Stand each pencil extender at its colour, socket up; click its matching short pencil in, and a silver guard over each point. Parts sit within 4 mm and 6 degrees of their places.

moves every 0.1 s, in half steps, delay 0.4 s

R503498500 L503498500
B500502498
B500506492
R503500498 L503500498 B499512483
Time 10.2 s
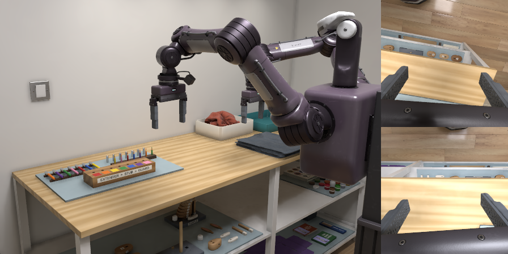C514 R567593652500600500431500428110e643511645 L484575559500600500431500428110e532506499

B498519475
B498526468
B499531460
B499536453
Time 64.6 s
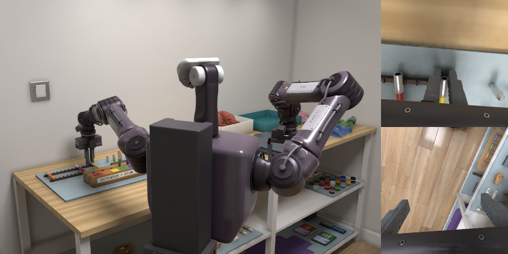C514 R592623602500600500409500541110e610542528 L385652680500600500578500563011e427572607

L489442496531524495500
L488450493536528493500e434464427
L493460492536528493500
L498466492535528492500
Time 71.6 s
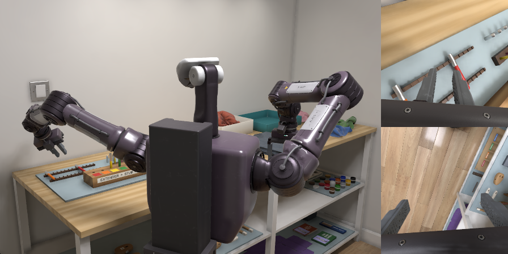C514 R592623602500600500409500541110e610542529 L359633654522583551594467513024e399559558

L470526480460468509500
L474526478461470508500
L481522480469476505500
L488516484478484506500
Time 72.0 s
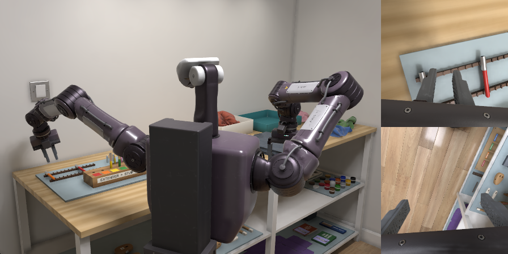C514 R592623602500600500409500541110e610542528 L350639651508597525588481544024e405559576

L495506488486492504500
L500500493
hold
hold
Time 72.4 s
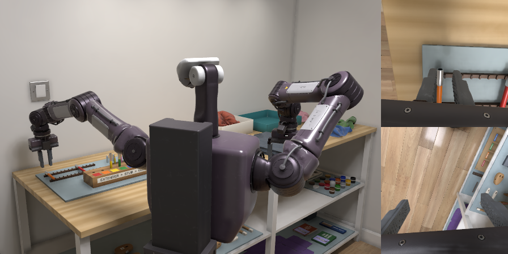C514 R592623602500600500409500541110e611542528 L345644648500600502578498562024e410566590

hold
hold
hold
L503496495
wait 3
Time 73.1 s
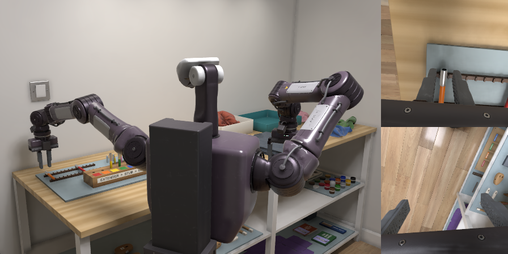C514 R592623602500600500409500541110e610542528 L345644648500600500578500563024e411568591

L502514497
L502530497
L500534496
L502526497
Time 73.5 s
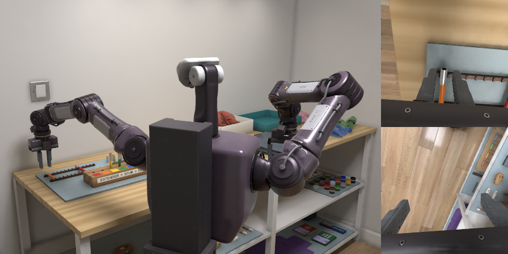C514 R592623602500600500409500541110e611542528 L345644647500600500578500563024e411567591

L502514497
hold
hold
L502496497502500501476
